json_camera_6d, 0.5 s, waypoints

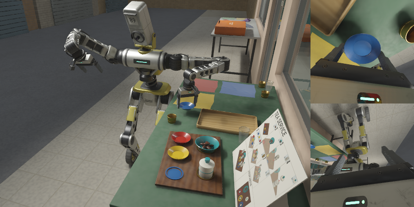R -375 -199 1469, 33 50 80, -91 -5 41, 110. L 195 11 1519, -3 85 53, -97 11 -23, 98. Base. Camera 755, 0 -89 -45
{"right": {"position": [-0.375, -0.199, 1.469], "rotation": [-0.248, 0.865, -0.435, -0.909, -0.053, 0.414], "gripper": 0.110}, "left": {"position": [0.195, 0.011, 1.519], "rotation": [0.254, 0.516, -0.818, -0.967, 0.112, -0.230], "gripper": 0.098}, "base": [0.000, 0.000, 0.000]}

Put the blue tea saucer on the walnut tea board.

{"right": {"position": [-0.375, -0.199, 1.469], "rotation": [-0.248, 0.865, -0.435, -0.909, -0.053, 0.414], "gripper": 0.110}, "left": {"position": [0.187, 0.005, 1.439], "rotation": [0.199, 0.523, -0.829, -0.980, 0.086, -0.182], "gripper": 0.095}, "base": [0.000, 0.000, 0.000]}
